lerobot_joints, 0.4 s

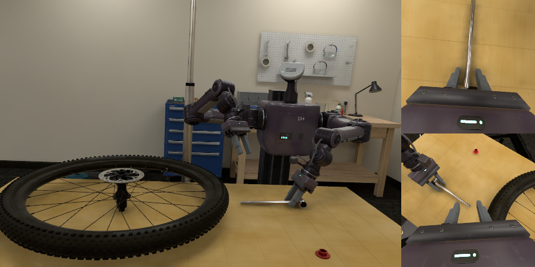R joints 100 77 -68 105 -81 10 -98, 536 -330 201, 53 30 -79, 62 -78 12, 40. L joints 92 0 -91 56 -66 17 -120, 571 -143 17, 0 -47 -88, -100 -1 0, 36. Torso joints 610. Camera 1668 -571 491, -98 6 -20, 5 100 5
{"right_j1.pos": 100.0, "right_j2.pos": 76.9, "right_j3.pos": -68.3, "right_j4.pos": 104.9, "right_j5.pos": -81.5, "right_j6.pos": 9.8, "right_j7.pos": -98.0, "right_grip.pos": 36, "left_j1.pos": 91.7, "left_j2.pos": 0.2, "left_j3.pos": -90.7, "left_j4.pos": 56.0, "left_j5.pos": -66.0, "left_j6.pos": 16.6, "left_j7.pos": -119.7, "left_grip.pos": 33, "t1.pos": 610.1}

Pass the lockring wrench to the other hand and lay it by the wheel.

{"right_j1.pos": 99.9, "right_j2.pos": 76.8, "right_j3.pos": -68.3, "right_j4.pos": 104.9, "right_j5.pos": -81.5, "right_j6.pos": 9.7, "right_j7.pos": -97.9, "right_grip.pos": 36, "left_j1.pos": 91.7, "left_j2.pos": -0.1, "left_j3.pos": -90.8, "left_j4.pos": 55.5, "left_j5.pos": -66.1, "left_j6.pos": 16.8, "left_j7.pos": -119.8, "left_grip.pos": 0, "t1.pos": 610.1}
